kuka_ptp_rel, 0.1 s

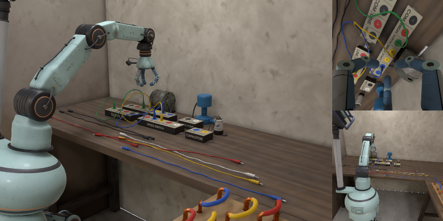R joints -4 34 54 -1 81 4, 602 37 167, 0 0 -100, 100 0 0, 40, tips 0 -28 133, 24 14 132, -24 14 133. Torso joints 134. Base. Camera -760 -1315 560, 72 64 -26, 66 -75 -1

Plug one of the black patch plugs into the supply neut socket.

PTP_REL {A1 -1.41, A2 -1.33, A3 2.37, A4 -0.33, A5 -1.09, A6 0.46}
GRIP(32.4)
SET_thumb({thumb_x 0.0, thumb_y 5.6, thumb_z -0.7})
SET_index({index_x -3.3, index_y -1.7, index_z -0.2})
SET_middle({middle_x 5.5, middle_y -3.2, middle_z 0.1})
